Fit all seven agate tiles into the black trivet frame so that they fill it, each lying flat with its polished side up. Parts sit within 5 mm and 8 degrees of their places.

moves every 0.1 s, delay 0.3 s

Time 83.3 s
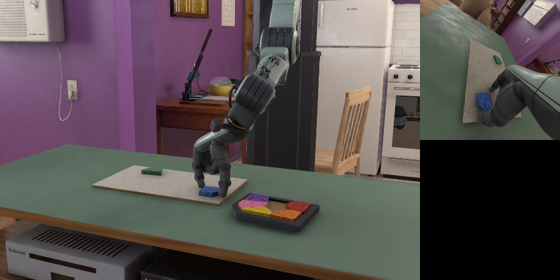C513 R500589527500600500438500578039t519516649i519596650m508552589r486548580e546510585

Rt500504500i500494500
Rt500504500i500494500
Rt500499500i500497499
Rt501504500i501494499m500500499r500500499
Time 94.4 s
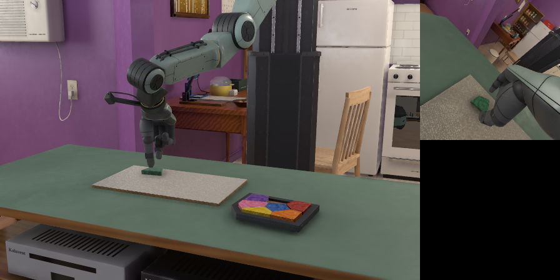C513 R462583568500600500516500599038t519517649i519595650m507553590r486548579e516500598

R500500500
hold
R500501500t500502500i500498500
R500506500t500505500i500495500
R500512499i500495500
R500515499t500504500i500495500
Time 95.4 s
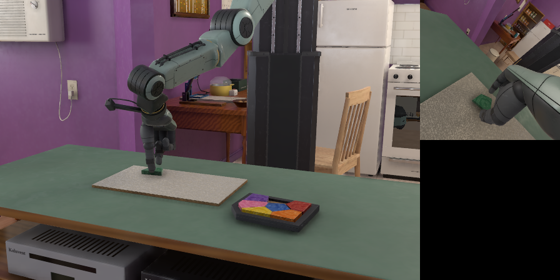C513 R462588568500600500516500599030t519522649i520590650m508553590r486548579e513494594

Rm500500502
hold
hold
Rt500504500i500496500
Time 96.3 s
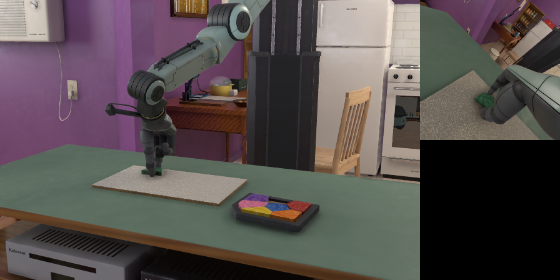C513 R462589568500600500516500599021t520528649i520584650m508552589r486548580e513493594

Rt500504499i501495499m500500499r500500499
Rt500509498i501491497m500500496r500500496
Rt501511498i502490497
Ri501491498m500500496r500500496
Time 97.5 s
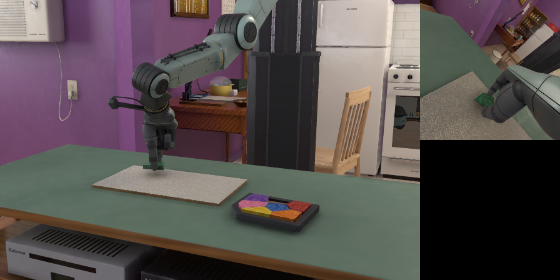C513 R465584565500600500504500600018t519530648i520581650m508553579r486550571e521503598

R529495475501465501500
R531496474502463501500m500501499r500501499
R531497473501463501500
R531499473501464501500
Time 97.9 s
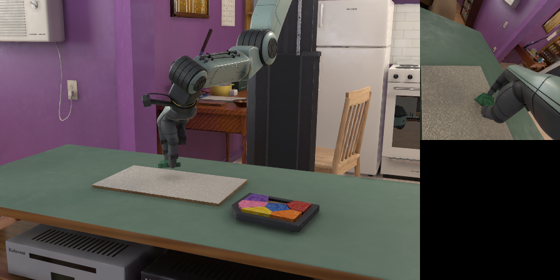C513 R476581556500600501457499590018t519530648i520581650m508554576r486551568e537514603

R532499473500464501500
R532499473500464501500
R531500474500464501500
R531500473499464501500
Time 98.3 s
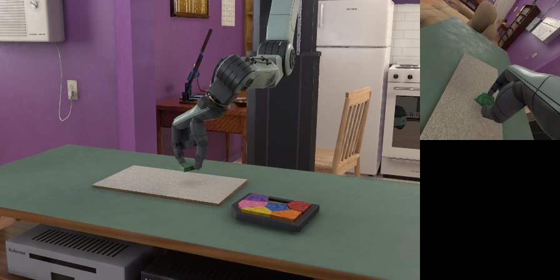C513 R490580544497600502416496554019t519530648i520581650m508554576r486551568e550521610

R532501473499464501500
R532501473499464501500
R532502472499464501500
R532502472498463500500
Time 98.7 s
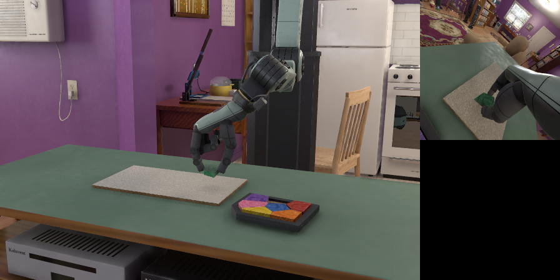C513 R505580531494600501400494495019t519530648i520581650m508554576r486551568e558525619

R533503472498463500500
R532503472498464500500
R531504473498465500500
R529505474498468500500
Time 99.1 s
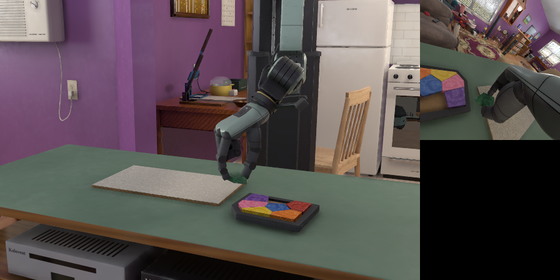C513 R520580518493600497418493443019t519530648i520581650m508554576r486551568e561528625

R526505477498472499500
R521504481498478499500
R515504486498485499500
R509504491499492499500
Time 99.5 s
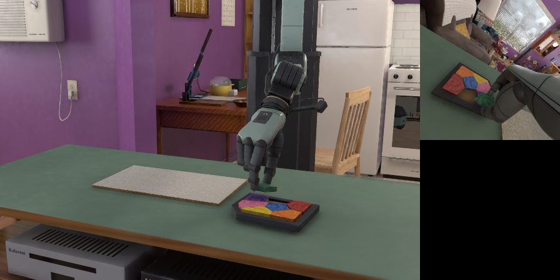C513 R532582508495600493452491413019t519530648i520581650m508554576r486551568e561528625

R505502495499496499500
R503501497
R502501498500500499500
hold
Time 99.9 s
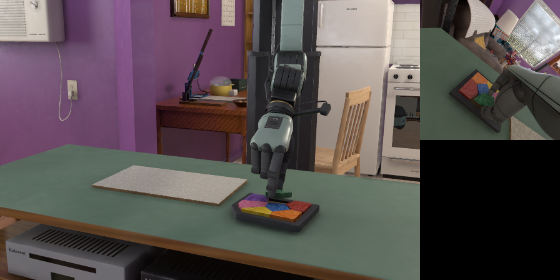C513 R536584504496600492462490408019t519530648i520581650m508554576r486551568e561527623

hold
hold
hold
hold
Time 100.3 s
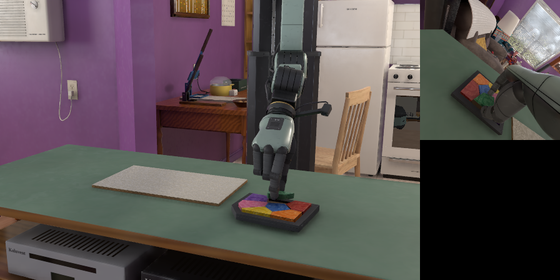C513 R536584504496600492462491408019t519530648i520581650m508554576r486551568e561527623

R500503501500500499500
R500506501
R500505501
R500503500
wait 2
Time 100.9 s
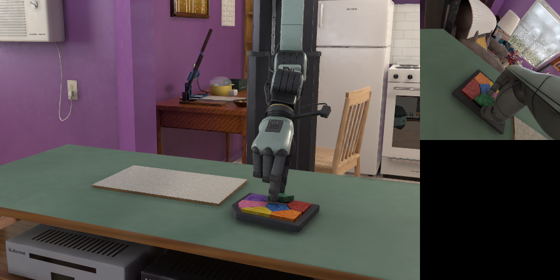C513 R536586504497600492462491408019t519530648i520581650m508554576r486551568e560527623

hold
R500500500500500499500t501505499i501495499
Rt500499500i500499500
Ri500501500
R500499500
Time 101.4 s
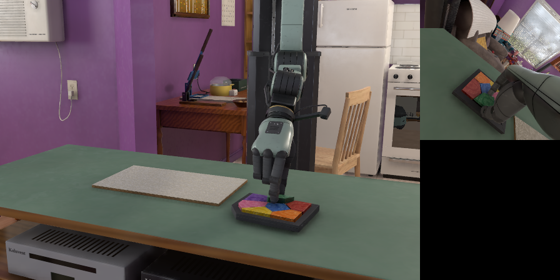C513 R536586504498600492462491408019t520530648i520581650m508554576r486551568e560527623

R500496500t500500499i500501500
R500491500t500497500i500504500m500499505r500498504
R498483502t500493500i500507500m500498509r500497507
R496476505501500500500i499506500m500498509r500497508
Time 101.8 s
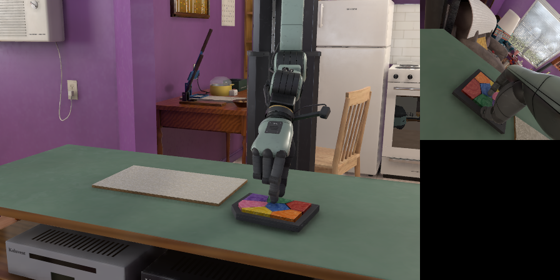C513 R536585504498600492462491408020t520529648i520582650m508554576r486551568e560527623

R491468511504500499500m500500507r500499507
R486464515506500499500m500500505r500500505
R486469514505499499500i500501500
R489478512504499499500
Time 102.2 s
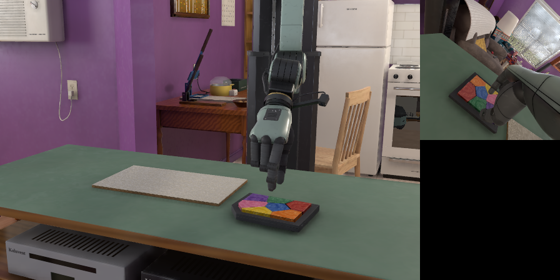C513 R533573507499600495462495408030t519522648i519589650m508552587r486548577e560527624

R493486508503500499500m500500501
R496492504
R498496501
R499498500501500500500
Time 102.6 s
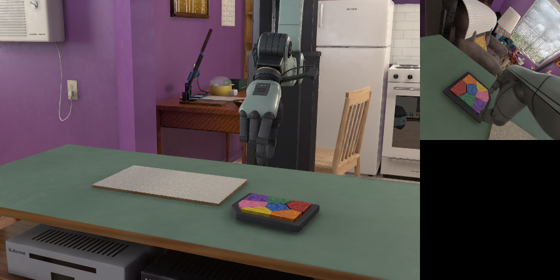C513 R529564512500600499462499407030t519522648i519590650m508552589r486548579e558527623

hold
hold
hold
hold
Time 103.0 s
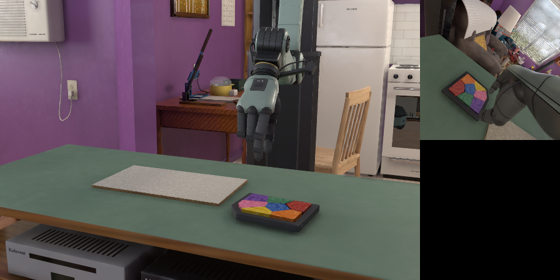C513 R529564512500600500462500407030t519522648i519590650m508552589r486548579e558527623

hold
hold
hold
hold
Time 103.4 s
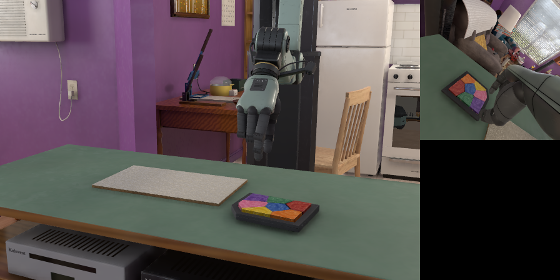C513 R529564512500600500462500407030t519522648i519590650m508552589r486548579e558527623

hold
hold
hold
hold
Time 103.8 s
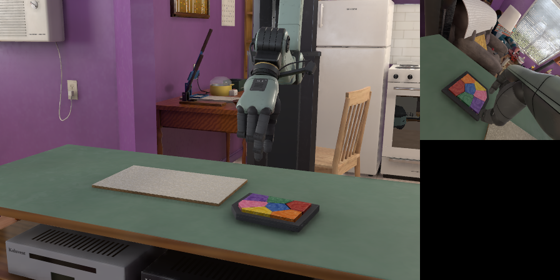C513 R529564512500600500462500407030t519522648i519590650m508552589r486548579e558527623

done
